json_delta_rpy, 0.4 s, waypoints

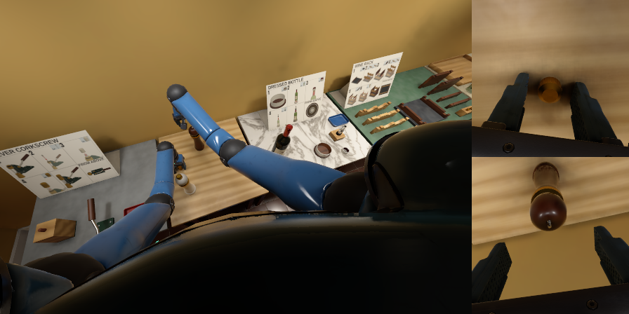R 678 73 265, 26 1 -97, -3 100 0, 94. L 561 213 15, 0 0 -100, 18 98 0, 49. Base. Camera 93 -16 897, 45 -12 -88, -26 -97 0

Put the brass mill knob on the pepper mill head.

{"right": {"position": {"x": -0.3, "y": -0.1, "z": -0.2}}, "left": {"position": {"x": -0.2, "y": 0.4, "z": -0.6}, "rotation": {"roll": 0.0, "pitch": -0.2, "yaw": 0.0}, "grip": 0.09}}
